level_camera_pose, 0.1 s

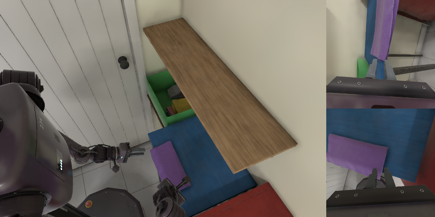R 11 932 267, 19 91 38, 67 17 -73, 18. L -151 965 467, 90 38 22, -35 92 -17, 18. Base. Camera 1800, -4 79 61, 100 5 0
R503733317519591538567517427018 L462741367590538522465592483018 B500500500

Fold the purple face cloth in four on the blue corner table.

R504733318515593534557520421018 L462742366590534528469594485018
